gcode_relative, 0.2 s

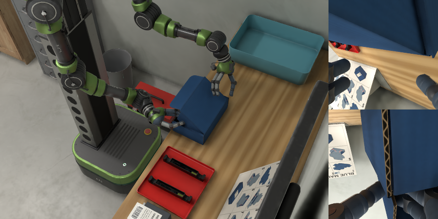R 525 -81 101, 98 21 1, -21 98 -2, 0, tips 0 -4 144, 12 9 146, -12 10 145. L 630 127 136, 30 -70 -65, 50 70 -52, 77, tips 0 48 145, 12 -46 147, -12 -46 147. Base. Camera 1010 -932 1522, -33 49 -80, 86 50 -5

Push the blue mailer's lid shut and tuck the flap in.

T2 G91 G1 X2.6 Y-19.4 Z-13.3 A-5.7 B6.2 C-9.0 S78.4
